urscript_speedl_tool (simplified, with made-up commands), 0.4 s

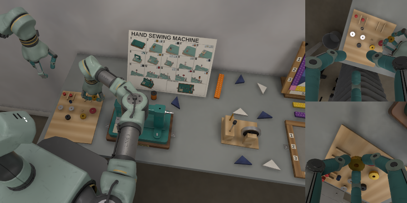R -272 971 687, -13 99 9, -8 8 -99, 24, tips 0 -20 146, 17 10 146, -17 10 145. L -432 762 675, 0 100 0, 75 0 66, 41, tips 0 29 147, 24 -14 146, -25 -14 146. Base. Camera 1047, 1 83 56, 100 -1 0

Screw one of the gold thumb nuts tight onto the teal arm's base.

right: speedl(in_tool([0.047, 0.081, -0.207, 0.09, 0.04, 0.50]), a=5)
right: rq_move(239)
right: set_thumb([0.000, 0.000, 0.000])
right: set_index([0.000, 0.000, 0.000])
right: set_middle([0.000, 0.000, 0.000])
left: speedl(in_tool([0.000, 0.000, 0.000, 0.00, 0.00, 0.00]), a=5)
left: rq_move(180)
left: set_thumb([0.000, 0.000, 0.000])
left: set_index([0.000, 0.000, 0.000])
left: set_middle([0.000, 0.000, 0.000])
set_base([0.000, 0.000, 0.000])
